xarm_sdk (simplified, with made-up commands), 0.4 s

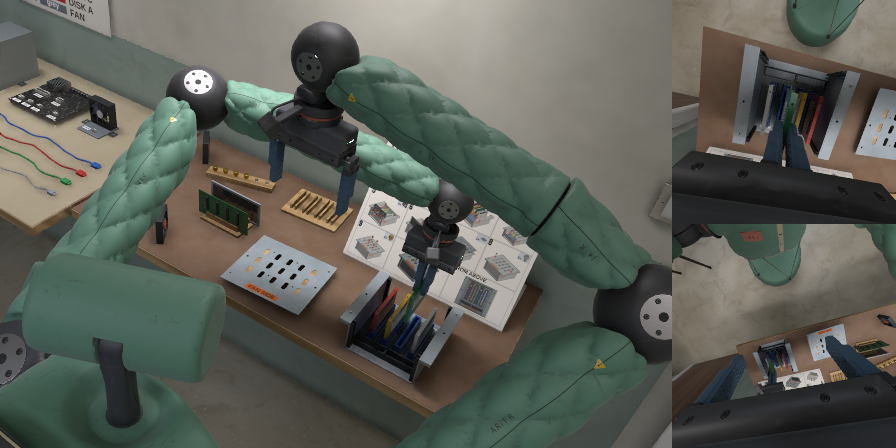R 425 -1 484, 0 0 -100, 0 100 0, 110. L 707 -124 155, -12 0 -99, -5 100 0, 6. Base. Camera -243 -410 1034, 70 37 -61, 55 -82 13
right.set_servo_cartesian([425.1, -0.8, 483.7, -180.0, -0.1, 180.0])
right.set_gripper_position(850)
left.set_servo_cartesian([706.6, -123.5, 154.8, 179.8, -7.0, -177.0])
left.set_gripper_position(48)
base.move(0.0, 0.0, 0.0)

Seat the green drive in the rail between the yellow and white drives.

right.set_servo_cartesian([425.2, -0.6, 483.6, -180.0, -0.1, 180.0])
left.set_servo_cartesian([706.7, -122.5, 116.3, 180.0, -6.6, -176.6])
left.set_gripper_position(1)
